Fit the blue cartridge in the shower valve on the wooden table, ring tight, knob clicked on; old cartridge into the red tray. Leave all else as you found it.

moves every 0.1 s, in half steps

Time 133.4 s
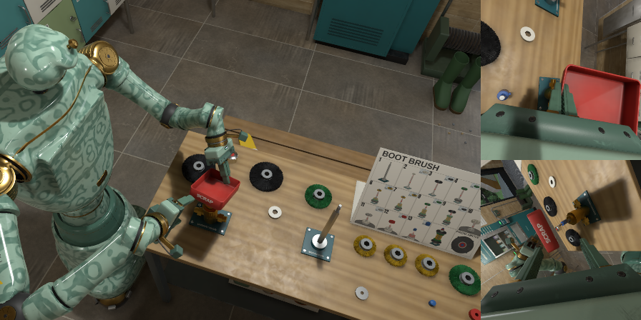C555 R476741375542564565453576456072e394720299 L505759411527578443459456420002e452762482

R445552423480558544500 L578520451531498482500e536458431
R448548430482564538500 L577522453531498482500e534454438
R457544438488570533500 L573530455529498481500e529454445
R467538449494572527500 L564542461525498483500
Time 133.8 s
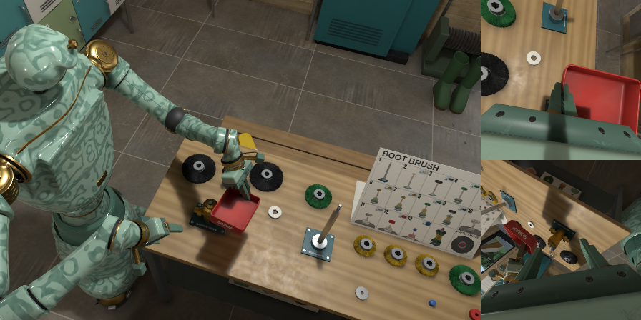C555 R466752360545582536418554480072e385712295 L522765400537585463456481412002e460752469

R476532460500574522500 L557556465522500486500
R485526468504576515500 L543568476518500488500
R489524476509576508500 L528576483511500491500
R490524479512576503500 L518580488506500494500
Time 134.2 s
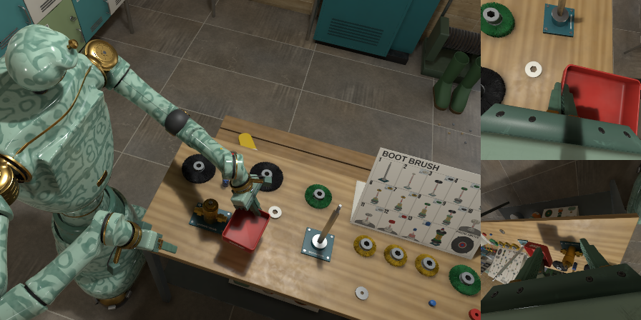C555 R462758352549586510417543536072e384712294 L532781394544586476456498410002e462747462

R492522480516578501500 L511580491505500496500
R493522481519582496500 L506578494
R493520481522586488500 L501572498501500498500
R493516486518568488500 L499554502
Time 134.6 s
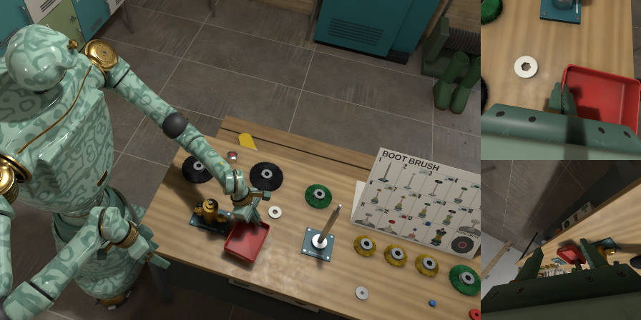C555 R460763347554583490456538581072e386715295 L534797393546586478456500410002e460747459

R497508493509534494500 L499530502
L498514499
L498510499
L499506502
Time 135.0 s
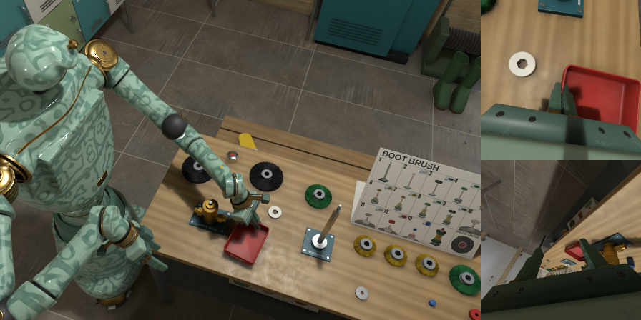C555 R460764347555583487464537585072e387717296 L534801392546586478456500410002e460748458

L499502502
hold
hold
L500502500
L500502500500500500530
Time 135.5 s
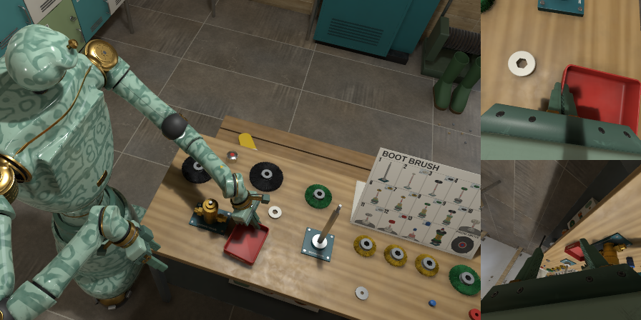C555 R460764347555583487463537585072e387717296 L534801393545586477456500410002e460748458

L499502502
hold
hold
L499494502
